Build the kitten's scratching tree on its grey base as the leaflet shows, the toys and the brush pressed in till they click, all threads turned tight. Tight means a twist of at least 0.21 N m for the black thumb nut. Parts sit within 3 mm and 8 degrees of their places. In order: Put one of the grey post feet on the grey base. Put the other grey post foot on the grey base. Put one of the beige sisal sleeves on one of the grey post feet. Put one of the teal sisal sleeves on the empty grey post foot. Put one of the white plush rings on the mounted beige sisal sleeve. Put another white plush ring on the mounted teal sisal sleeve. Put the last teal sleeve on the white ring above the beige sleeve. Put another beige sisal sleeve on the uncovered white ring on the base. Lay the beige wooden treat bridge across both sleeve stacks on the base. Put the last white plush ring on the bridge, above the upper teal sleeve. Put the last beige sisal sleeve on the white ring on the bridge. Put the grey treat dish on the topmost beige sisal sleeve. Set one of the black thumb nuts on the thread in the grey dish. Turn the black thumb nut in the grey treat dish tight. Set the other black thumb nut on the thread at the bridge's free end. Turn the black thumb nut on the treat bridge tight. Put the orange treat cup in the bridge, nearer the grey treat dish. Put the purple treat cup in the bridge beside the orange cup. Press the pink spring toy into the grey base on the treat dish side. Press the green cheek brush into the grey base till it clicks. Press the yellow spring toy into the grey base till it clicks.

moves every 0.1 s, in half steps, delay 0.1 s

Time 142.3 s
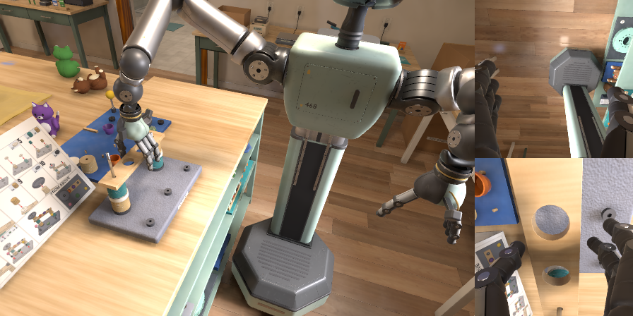C539 R430654436492600502595508471090t500447650i523576645m500555650r477576645e455545498 L616632363500600501405500532126t500576645i523426647m500426647r477426647e685543386

Ri500511491m500509498r500511492
Rt500495498r500504497
R502494500t500500499m500499500r500502498
R502474500500498500500t500504499m500494500
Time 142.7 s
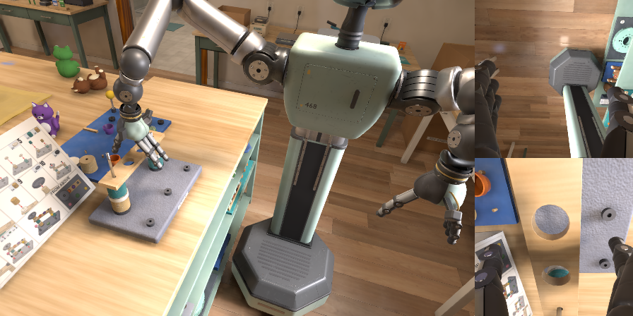C539 R430654436492600502595508471126t500425646i523599633m500574647r477602630e455545498 L616632363500600501405500532126t500576645i523426647m500426647r477426647e685542386

R499452504500494500500t500508499m500491500r500501499
R492434511502484500500t500510499m500490499
R482428519504472499500t500510499m500490499
R468444528504466499500t500509500m500490500
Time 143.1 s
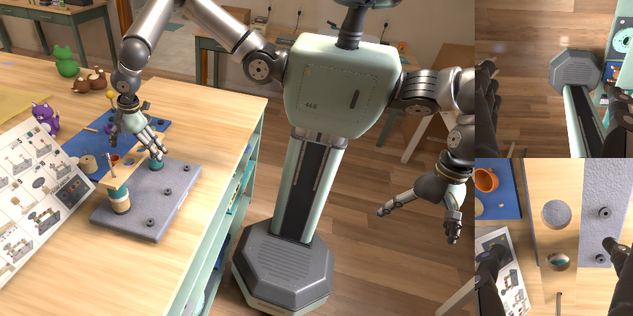C539 R429645437492600502597508477114t500433645i523598633m500565647r477602629e458541499 L616632363500600501405500532126t500576645i523426647m500426647r477426647e685542386

R456464536504462499500t500507500i500505496m500489500
R451484537504462499500t500506500m500489500
R453496537504464499500t500506500m500488500
R456502536504464499500t500507499m500488500
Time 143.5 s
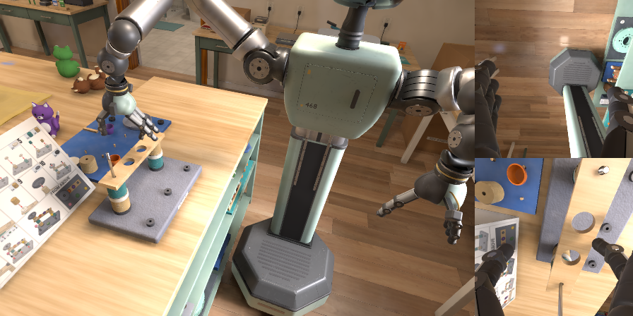C539 R420637443493600503600507504093t500442645i523600632m500552647r477603629e463536501 L616632363500600501405500532126t500576645i523426647m500426647r477426647e685543386

R458504534506462501500t500508499m500495500
R461506531506462501500t500508500m500495500
R463508529504464501500t500509500
R463512529504464501500t500502500m500499500
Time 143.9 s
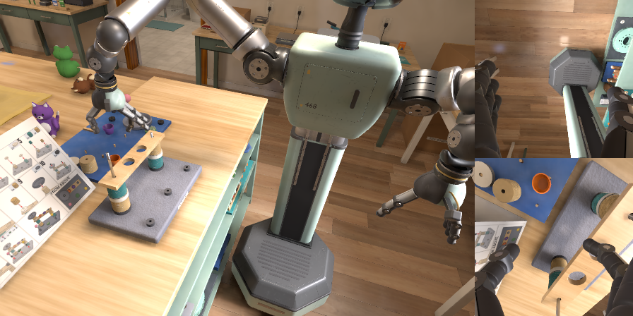C539 R411638451493600505595505532076t500449645i523602630m500543647r477603629e463535499 L616632363500600501405500532126t500576645i523426647m500426647r477426647e685543386

R463512529505462503500t500504500i500499500m500488499r500498502
R464512527505462503500t500498500i500501499m500499500r500500501
R466514526504464503500t500502500m500501500
R466514526504464503500t500504500
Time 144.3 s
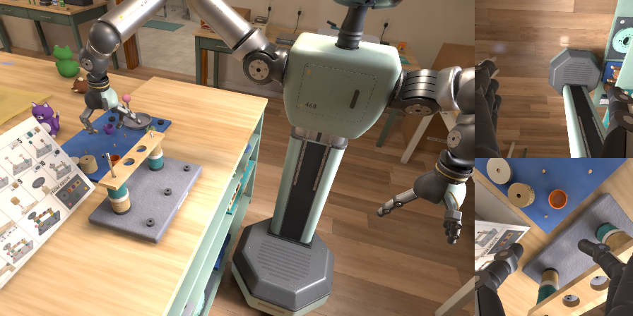C539 R402641456491599506582504557065t500453645i523599632m500536646r477602630e462535497 L616632363500600501405500532126t500576645i523426647m500426647r477426647e685543386

R466516526504462503500t500505500i500504497
R466516526503464505500r500502498
R466516524503464505500i500502498
R464516523503464505500
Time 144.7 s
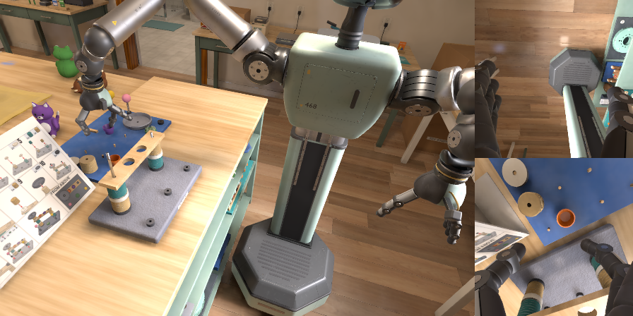C539 R394645462487599506563503577066t500457645i523602630m500540646r477601631e461537496 L616632363500600501405500532126t500576645i523426647m500426647r477426647e685543386

R465518521503462505500
R465518521503462505500
R465520521503464505500
R463522519503464505500
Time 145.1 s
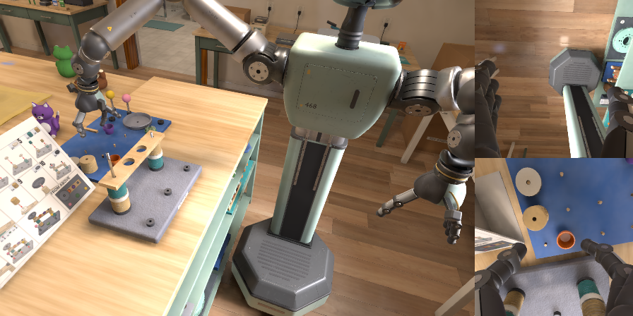C539 R386649466483599504539502592065t500457645i523603629m500540646r477601631e458539494 L616632363500600501405500532126t500576645i523426647m500426647r477426647e685543386

R461524518503464505500
R460524514501464504500
R458526514501464506500
R455530509501462506500
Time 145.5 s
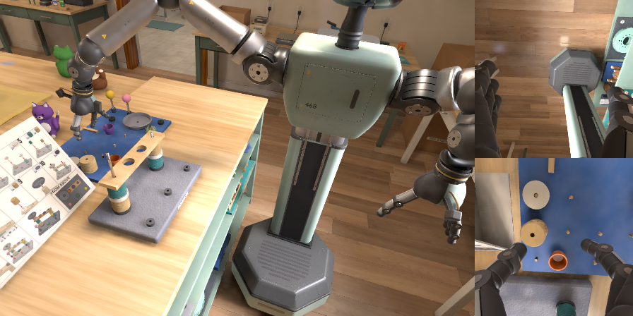C539 R377655470480598501513501599065t500457645i523603629m500540646r477601631e455544493 L616632363500600501405500532126t500576645i523426647m500426647r477426647e685543386

R455532501501464506500
R452536486501464506500
R454538476501464506500
R465540472499470506500
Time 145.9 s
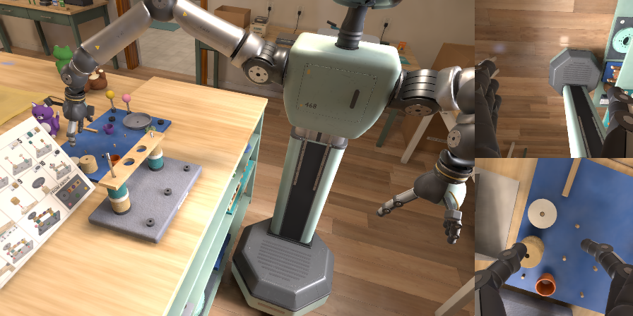C539 R366662469477597496484500599065t500458645i523603629m500540646r477601631e450554489 L616632363500600501405500532126t500576645i523426647m500426647r477426647e685543386

R477538475499478504500
R491522486500488502500
hold
hold
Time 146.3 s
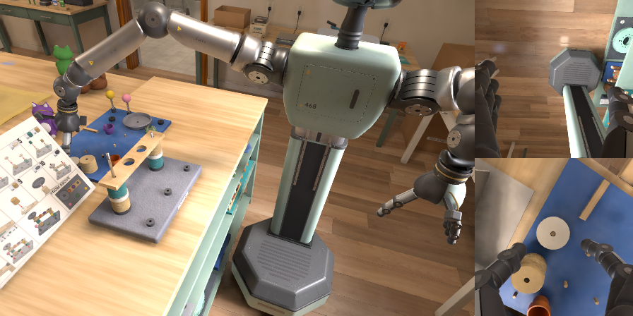C539 R360671464477597493467499595065t500458645i523603629m500540646r477601631e446563485 L616632363500600501405500532126t500576645i523426647m500426647r477426647e685543386

R504496501
R502502500
R500522500500500502500
R498544500
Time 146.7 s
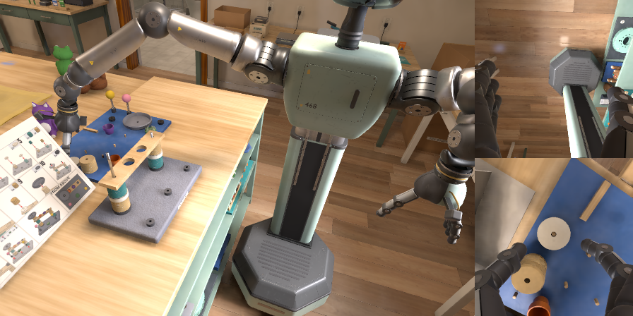C539 R360671464476597492467500594065t500458645i523603629m500540646r477601631e446563485 L616632363500600501405500532126t500576645i523426647m500426647r477426647e685543386

R500556502
R500554502
R502542500
R502528500
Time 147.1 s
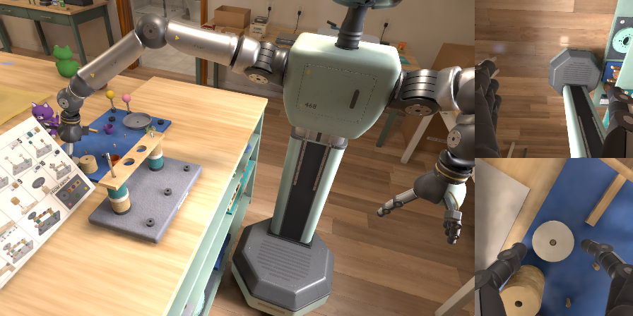C539 R359682464476597492467499594065t500458645i523603629m500540646r477601631e444571484 L616632363500600501405500532126t500576645i523426647m500426647r477426647e685543386

R504514503
hold
hold
hold
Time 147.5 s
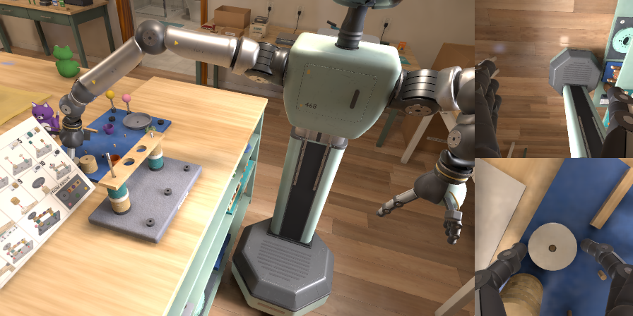C539 R359686463475597492467499594065t500458645i523603629m500540646r477601631e443575483 L616632363500600501405500532126t500576645i523426647m500426647r477426647e685543386

Rt500503500m500497500r500502498
Rt500505500m500495500
hold
Rt500505500m500495500
Rt500505500m500495500
Rt500505500m500495500
Rt500505500
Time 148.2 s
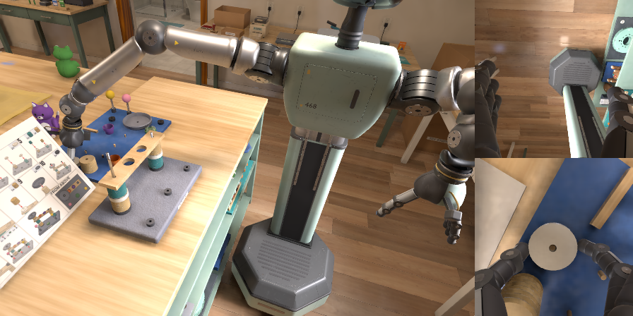C539 R359686463475597492467500594056t500462645i523603629m500535646r477600631e443575483 L616632363500600501405500532126t500576645i523426647m500426647r477426647e685543386

Rt500501500m500499500
Rt500504499i500498502m500494499r500501499
Rt500507498i500494505m500489498r500498501
Rt500509498m500486497r500495504
Ri500494505m500487498r500493505
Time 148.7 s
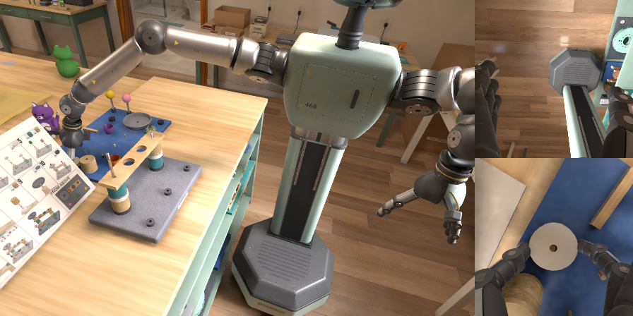C539 R359686463476597492467500594051t500464645i523600632m500533646r477598633e443575483 L616632363500600501405500532126t500576645i523426647m500426647r477426647e685543386

R502488500t500509499i500494505m500486498r500495504
R502474500i500494505r500497502
R503456505i500493505r500499500
R506444511
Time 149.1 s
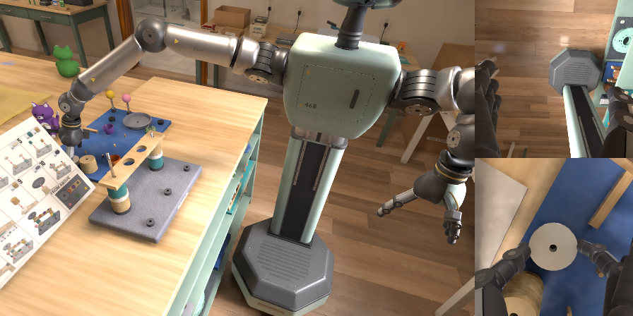C539 R359683463475597492467500594050t500464645i523593637m500532646r477590640e444573483 L616632363500600501405500532126t500576645i523426647m500426647r477426647e685543386

R515432515m500487497r500497502
R531418519i500497502r500494504
R549412512i500496502
R562416497500502500500r500498501
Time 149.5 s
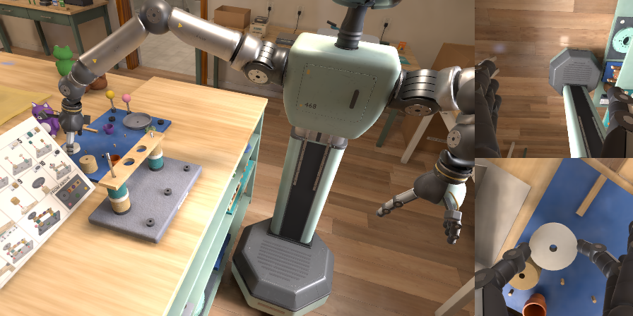C539 R363668467475596492467500594050t500464645i523588640m500532646r477586642e447560488 L616632363500600501405500532126t500576645i523426647m500426647r477426647e685543386

R570422480500504500500
R573428466500508498500i500496502r500501499
R572432458500510498500i500496502r500499500
R573436454500510498500
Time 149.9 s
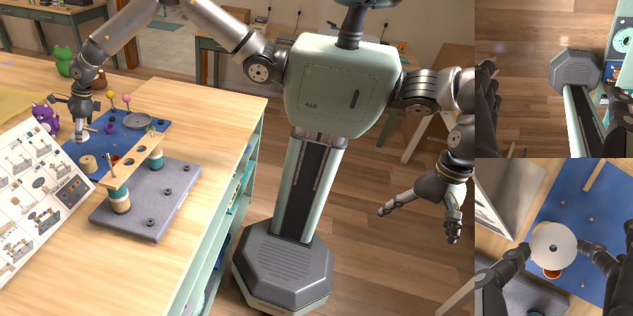C539 R378652461474596493472500596050t500464645i523584643m500532646r477584642e457541491 L616632363500600501405500532126t500576645i523426647m500426647r477426647e685543386

R574440450500512498500i500497502r500497501e541450498
R574442448500512498500i500497501r500496502e531466517
R575442446500512500500e520482533
R573446446500512500500i500499500r500496502e509496533
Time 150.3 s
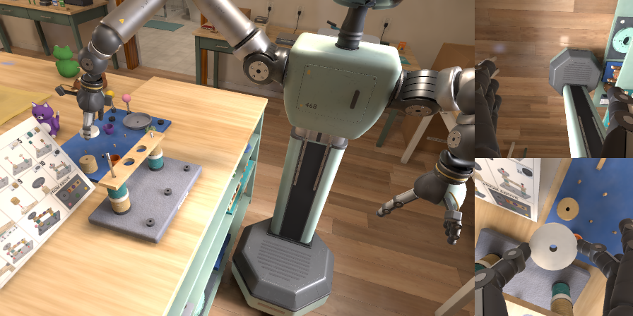C539 R393639451474596495480500598050t500464645i523580645m500532646r477581644e466530492 L616632363500600501405500532126t500576645i523426647m500426647r477426647e685543386

R573448444500512498500i500499500e499508524
R574450440500512498500e490514516
R574450438500512498500e492508498
R575454436500510498500e494502480
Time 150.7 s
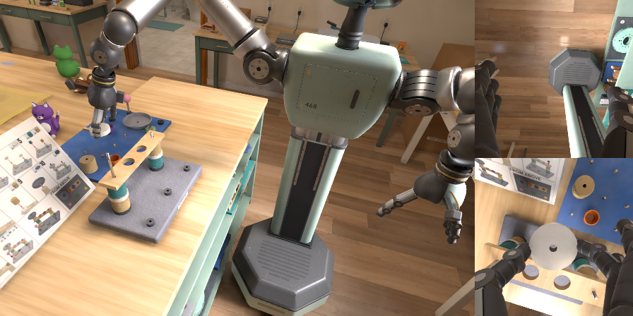C539 R408629438473596497489500599050t500464645i523578645m500532646r477578645e467531499 L616632363500600501405500532126t500576645i523426647m500426647r477426647e685543386

R573460434500508498500e494498468
R572466431
R563480435500502500500e502490451
R547500451e490506461
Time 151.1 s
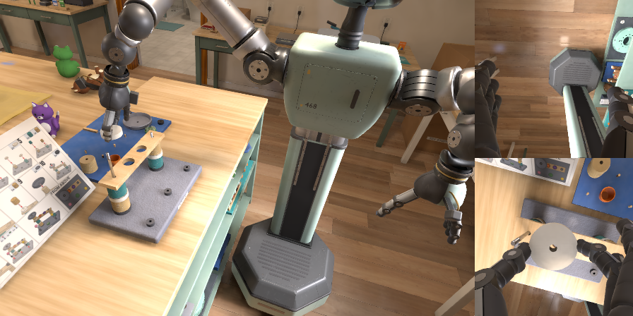C539 R423621423474596499494500600050t500464645i523578645m500532646r477578645e466530493 L616632363500600501405500532126t500576645i523426647m500426647r477426647e685542386

R529510469e483516474
hold
R502500500
hold
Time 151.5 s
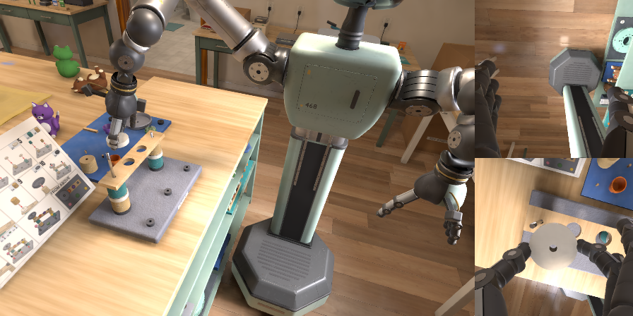C539 R428622417474596499494500600050t500464645i523578645m500532646r477578645e464531488 L616632363500600501405500532126t500576645i523426647m500426647r477426647e685542386

hold
R489500485
R478504469498500502500
R475510464
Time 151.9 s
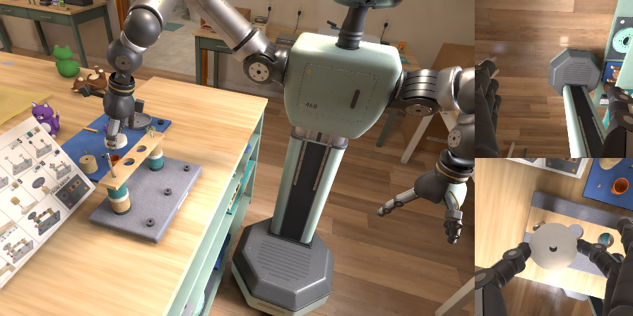C539 R426623415474596498494500600050t500464645i523578645m500532646r477578645e464531487 L617632363500600501405500532126t500576645i523426647m500426647r477426647e685542386

R479514471
R489514485
R498510498
R502508502
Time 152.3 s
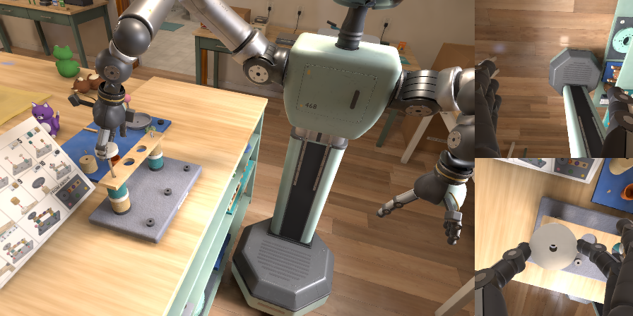C539 R422626410473596498494500600050t500464645i523578645m500532646r477578645e463532480 L616632362500600501405500532126t500576645i523426647m500426647r477426647e685542386

R502508502
R502506502
hold
hold
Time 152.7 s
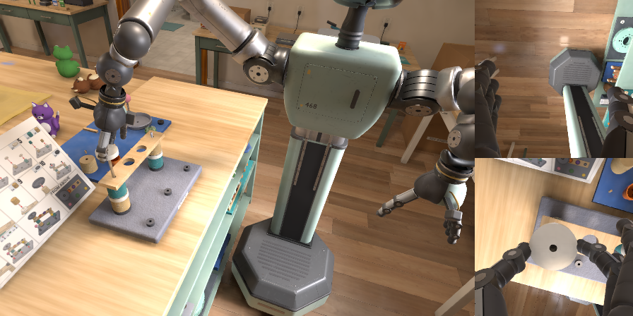C539 R422628410473596498494501600050t500464645i523578645m500532646r477578645e462533480 L616632363500600501405500532126t500576645i523426647m500426647r477426647e685542386

hold
R504516503
R502536502
R502558502
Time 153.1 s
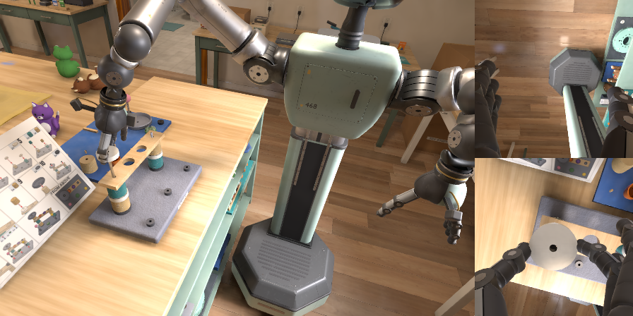C539 R423630410473596498494501600050t500464645i523578645m500532646r477578645e462534480 L617632363500600501405500532126t500576645i523426647m500426647r477426647e685542386

R502566500
R502566502
R502558502
R502540502
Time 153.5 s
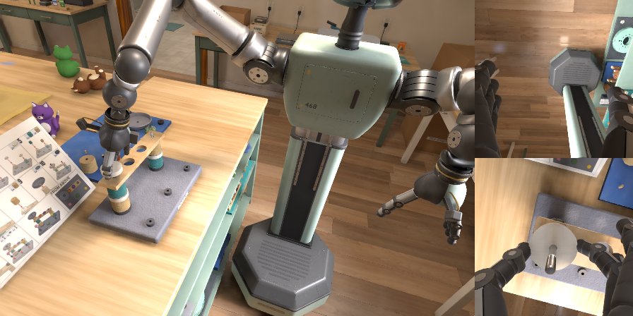C539 R422644410473596498494500600050t500464645i523578645m500532646r477578645e458539477 L616632363500600501405500532126t500576645i523426647m500426647r477426647e685542386

R502522502
R504508503
R504502503
hold
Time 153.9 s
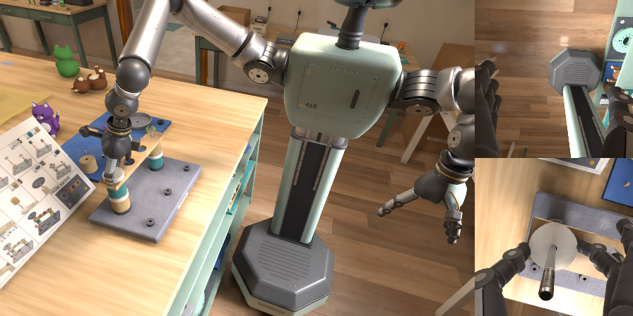C539 R422649410473596498494501600050t500464645i523578645m500532646r477578645e456542475 L616632363500600501405500532126t500576645i523426647m500426647r477426647e685542386

hold
Rt500505499m500493499
Rt500501500m500500501
Rt500499500m500501500
R502500502t500499500
Rt500499500m500501500
Rt500499500m500502500
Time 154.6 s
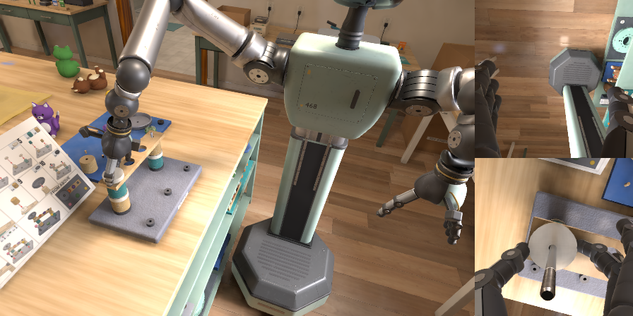C539 R422649410473596498494500600053t500462645i523578645m500533646r477578645e457542475 L616632363500600501405500532126t500576645i523426647m500426647r477426647e685542386

Rt500496500m500505501
Rt500495500m500506501
R502500502t500497500m500507501
Rt500499500m500507501
Rm500507501
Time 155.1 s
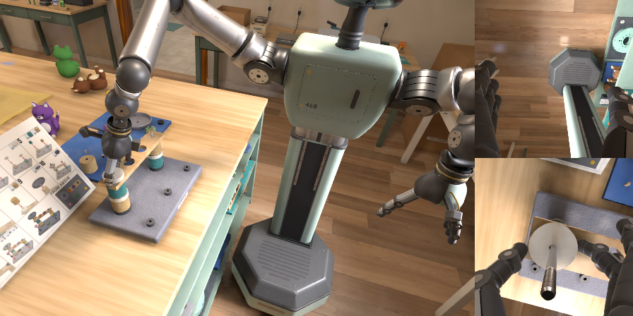C539 R423649410473596498494501600059t500459645i523578645m500535646r477578645e457542475 L617632363500600501405500532126t500576645i523426647m500426647r477426647e685542386

Rm500507501
hold
Rm500507500
hold
hold
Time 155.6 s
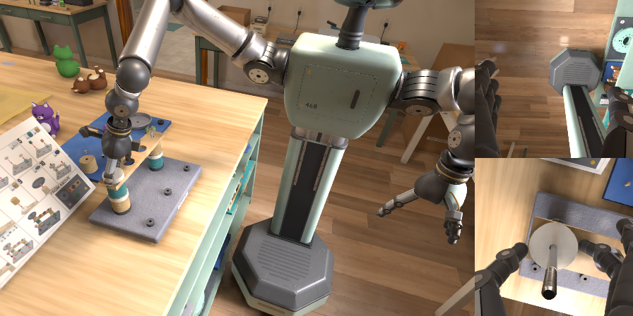C539 R423649409473596498494501600061t500459645i523578645m500538646r477578645e457542475 L617632363500600501405500532126t500576645i523426647m500426647r477426647e685542386

R501500504
Rt500501500m500503501
R499492504m500502501
R493476503500502500500m500501501
R480458506500510498500i500506497m500499500r500506497
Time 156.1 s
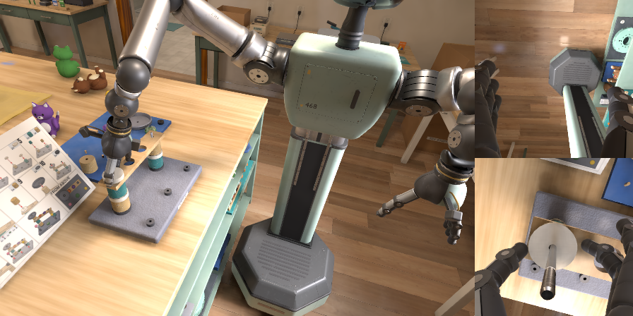C539 R422648410473596498494500600065t500459645i523578645m500542646r477578645e457542475 L616632363500600501405500532126t500576645i523426647m500426647r477426647e685542386

R464442515499520496500i500513493m500497500r500514492
R453448531499530496500i500514492r500517490
R452466545499536494500i500513492r500513491
R456486556499538494500i500511492r500512491
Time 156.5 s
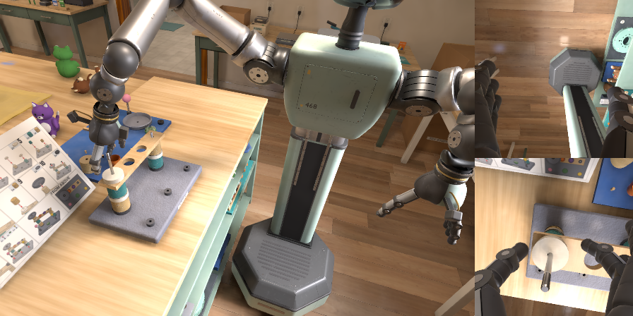C539 R415639413475597501508501600063t500460645i523588640m500540647r477589639e458539477 L616632363500600501405500532126t500576645i523426647m500426647r477426647e685542386

R463498560499536494500i500509494r500509493
R469506559499536494500i500507495
R474510556499536496500i500505496
R478512555499538496500r500501499
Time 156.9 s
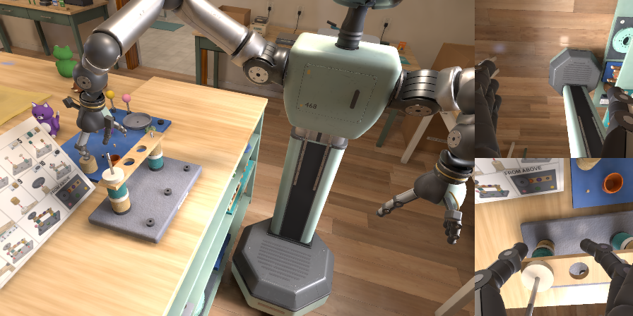C539 R407638425481598506535501594063t500459645i523601631m500539647r477601630e456542482 L616632363500600501405500532126t500576645i523426647m500426647r477426647e685543386

R479512553497536495500
R479514553497536495500
R481516551497536495500i500502498
R481516551497536495500e493514515
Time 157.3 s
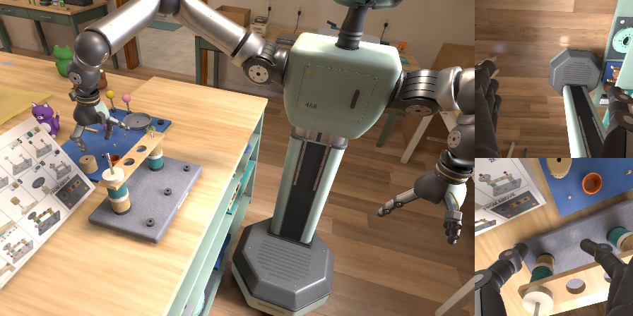C539 R402641436487599508559501581062t500460645i523601631m500539647r477602629e453546488 L616632363500600501405500532126t500576645i523426647m500426647r477426647e685543386

R481518551495536495500e495510513
R480518549495536495500e492518517
R480522549495538495500
R476524548496538497500
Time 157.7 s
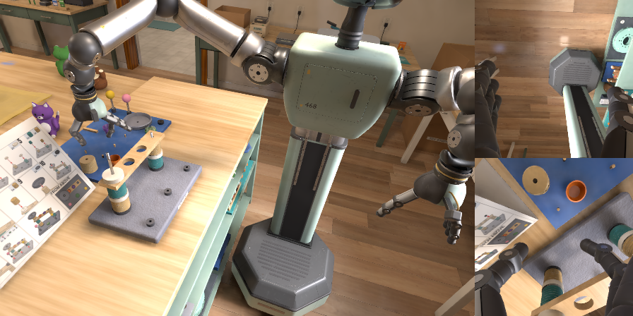C539 R397645447494599508579500561062t500460645i523601631m500539647r477602629e452550492 L616632363500600501405500532126t500576645i523426647m500426647r477426647e685542386

R474528546496536497500
R469532540494536499500
R464538535494536499500
R456542524494536499500
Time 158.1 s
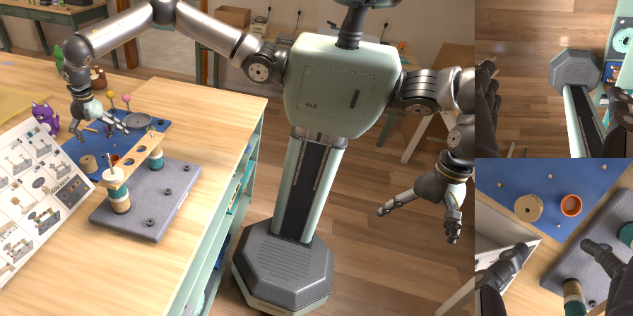C539 R391652457498600505593500537062t500460645i523601631m500539647r477602629e449557496 L616632363500600501405500532126t500576645i523426647m500426647r477426647e685542386

R451552510494536499500
R453556498494532499500
R465552493496524501500
R479538494498516502500
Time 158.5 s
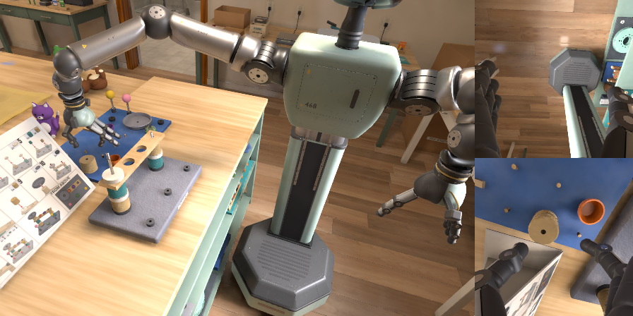C539 R380663459501600501599499512062t500460645i523601631m500539647r477602629e445567490 L616632363500600501405500532126t500576645i523426647m500426647r477426647e685542386

R493516496
hold
R504496501
hold
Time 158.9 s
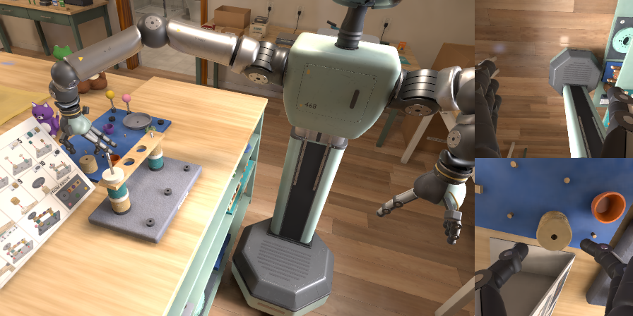C539 R377668458500600500600500505062t500460645i523601631m500539647r477602629e444570486 L616632363500600501405500532126t500576645i523426647m500426647r477426647e685543386

hold
hold
R502496500
hold
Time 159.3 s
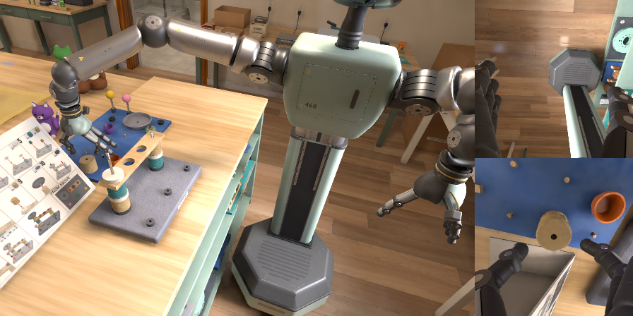C539 R377669458500600500600500505062t500460645i523601631m500539647r477602629e444570486 L616632363500600501405500532126t500576645i523426647m500426647r477426647e685542386

R504496501
hold
hold
R504514501500502500500
R504530501
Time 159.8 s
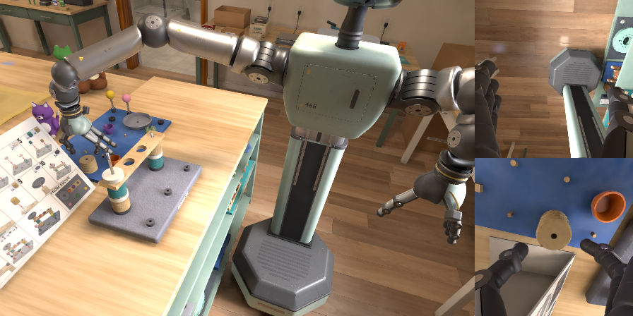C539 R377668457500600500600500505062t500460645i523601631m500539647r477602629e444570486 L616632363500600501405500532126t500576645i523426647m500426647r477426647e685542386

R504538501
R502532500
R504526503
R504516501
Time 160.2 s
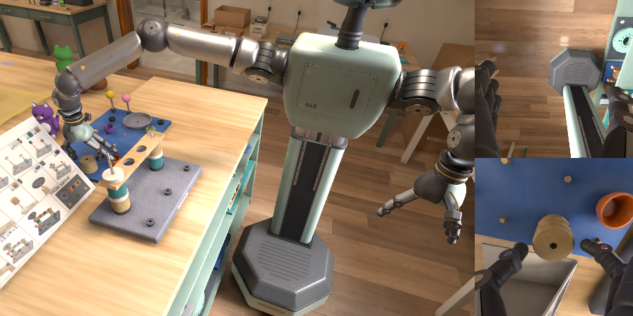C539 R377676457500600501600500504062t500460645i523601631m500539647r477602629e444574485 L616632363500600501405500532126t500576645i523426647m500426647r477426647e685542386

R504506501
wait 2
Rt500502500i500502498m500498500
Rt500505500m500495500
hold
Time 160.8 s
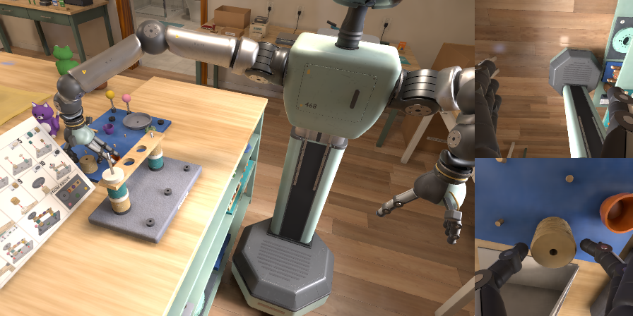C539 R377679457500600500600500504062t500460645i523601631m500539647r477602629e443575484 L616632363500600501405500532126t500576645i523426647m500426647r477426647e685542386

Rt500505500m500495500
Rt500505500m500495500
Rt500505500m500495500
Rt500505500m500495500
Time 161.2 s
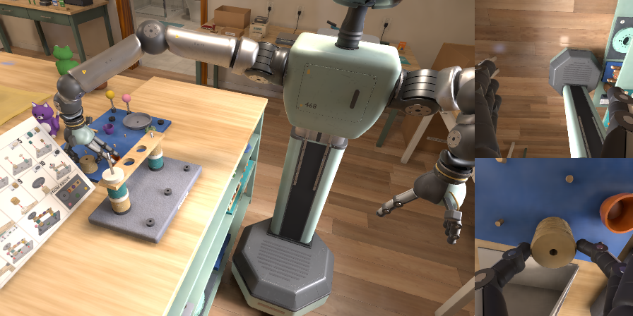C539 R377679457500600500600500504051t500465645i523600631m500534647r477602629e443575484 L616632363500600501405500532126t500576645i523426647m500426647r477426647e685542386

Rt500501500m500495500
Rt500504499i500502498m500494499r500499501
Rt500508498i500499501m500488497r500494505
Rt500512497i500496504m500483495
R502480500i500493505r500494505
R504462501t500512498i500493505m500483496r500494505
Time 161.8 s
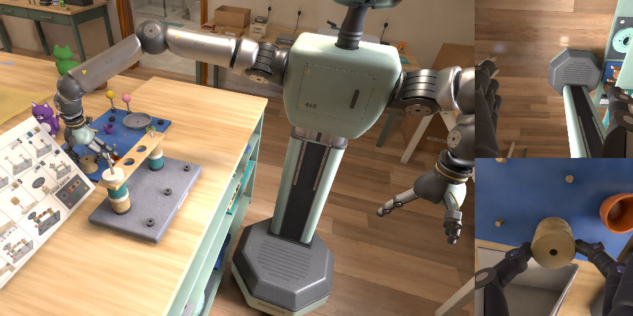C539 R377679457500600500600500504045t500468645i523598633m500530646r477598633e443575484 L616632363500600501405500532126t500576645i523426647m500426647r477426647e685542386

R512444501500508502500i500493505r500493505
R524434503500516500500i500493504r500493505
R535428499500526500500i500493504r500493504
R542424493500534500500i500494504r500493504
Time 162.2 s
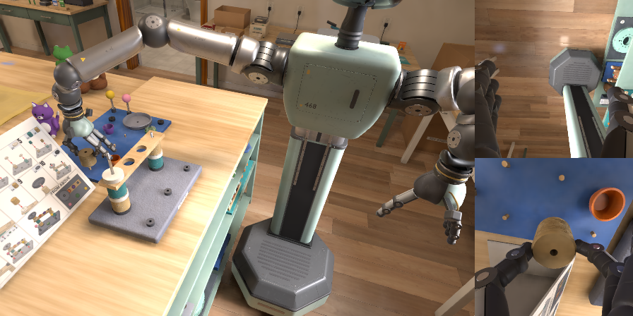C539 R379668457500600500600500498043t500469645i523590639m500530646r477591638e444570489 L616632363500600501405500532126t500576645i523426647m500426647r477426647e685543386

R542426486500538498500i500493504r500493504e515462526
R538432485500538498500r500493504e517450508
R536436483500540498500i500498501r500494503e518446500
R535442481500540498500i500499500e518450494
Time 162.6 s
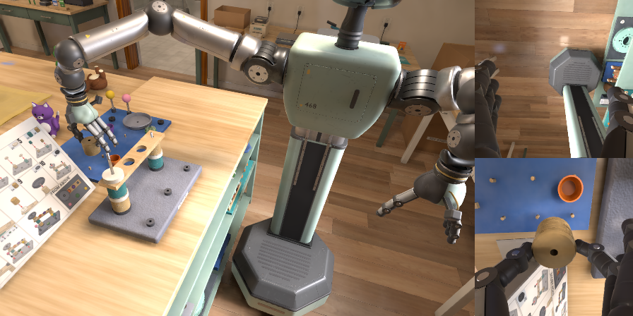C539 R387654454499600500596500472043t500469645i523582644m500530646r477583643e447562496 L616632363500600501405500532126t500576645i523426647m500426647r477426647e685543386

R531446478500538500500e519450488
R529448478500538500500i500498501r500498501e519452486
R530450476500538500500i500497501e517460485
R528452475500538498500e516464481
